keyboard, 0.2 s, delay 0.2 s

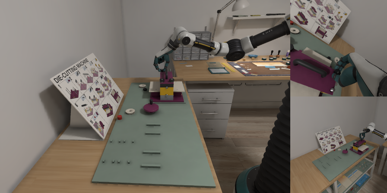R 87 314 1011, 0 100 -1, -98 0 18, 15, tips 22 31 124, 24 60 125, 6 62 125, -10 43 56, -22 41 51. Base. Camera 455, -2 44 90, 100 4 0

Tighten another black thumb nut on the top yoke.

> z14 thumb -3 -5 0 index 0 6 0 middle 0 5 -1 ring 0 0 3 little 0 0 3
